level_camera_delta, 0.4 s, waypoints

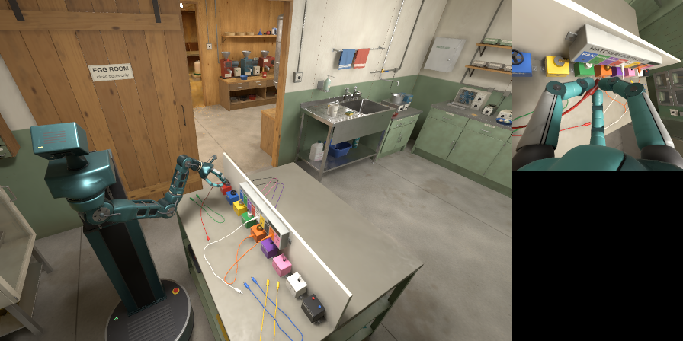R -165 805 1067, 79 59 -15, -1 -23 -97, 10, tips 0 -15 152, 9 5 151, -13 7 152. Base. Camera 1943, 2 56 83, 100 -3 0

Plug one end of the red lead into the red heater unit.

R495419547508470484490t500502499i500500500m503497498 B500500500
